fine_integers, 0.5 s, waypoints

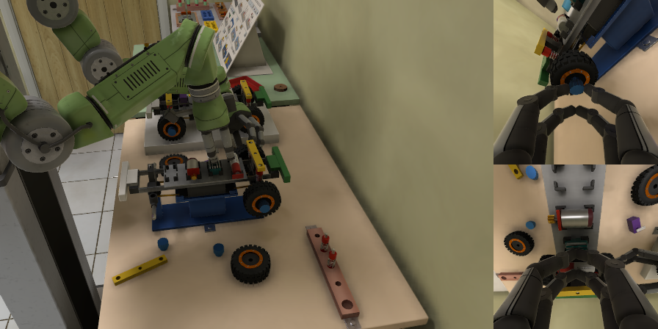R 351 -68 164, 17 0 -99, 0 100 0, 0, tips 19 -4 144, 18 5 144, -18 5 146, -18 -4 146. L 439 54 86, 27 -88 -39, -58 18 -80, 18, tips 19 19 147, 18 -16 145, -18 -7 143, -18 7 143. Base. Camera 281 -809 670, 14 80 -58, 99 -17 0
35090,-6832,16384,-4,29687,28,0,1882,-353,14394,1842,524,14430,-1842,470,14569,-1842,-427,14569,43902,5424,8600,10082,-23151,16551,1824,1880,1854,14696,1842,-1570,14494,-1842,-650,14296,-1842,681,14290,0,0,0

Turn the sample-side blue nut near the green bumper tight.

35037,-6943,15442,-19,29575,-16,0,1871,2456,12507,1842,-3528,11323,-1842,-3720,11267,-1842,3761,11141,42835,5283,7765,14966,-16495,11551,2564,1876,2204,14692,1842,-1997,14471,-1842,-1042,14304,-1842,1074,14299,-38,-50,-1
